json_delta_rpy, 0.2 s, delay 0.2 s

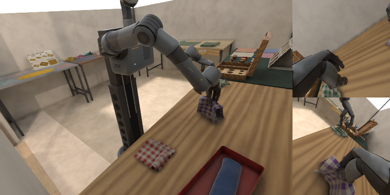R 552 68 924, 0 1 -100, 1 100 1, 0, tips 17 36 123, 24 52 125, 6 53 124, -13 48 121. L 447 362 963, 20 3 -98, -96 -19 -21, 28, tips 17 -24 124, 26 -69 125, 6 -69 124, -15 -69 121. Base. Camera 749 -716 1379, -58 66 -47, 78 61 -11

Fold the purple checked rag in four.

{"right": {"position": {"x": -1.4, "y": -2.1, "z": 13.2}}}
